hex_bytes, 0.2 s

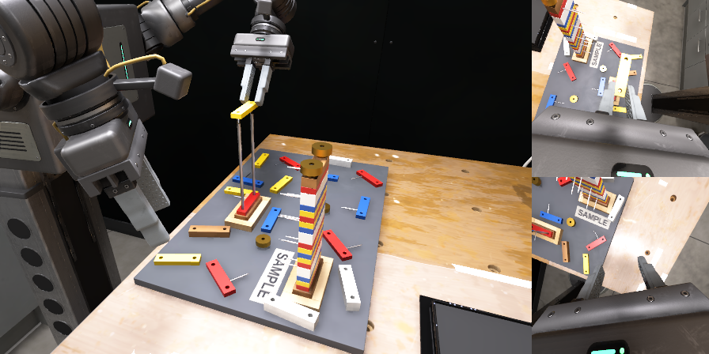R -124 218 313, 29 95 7, 24 0 -97, 60. L -27 176 638, -22 78 -59, -94 0 34, 19. Base. Camera 436, 0 48 88, 100 1 0

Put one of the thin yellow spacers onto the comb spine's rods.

8008008008008008007557807FD8A3800800800E9F800800800
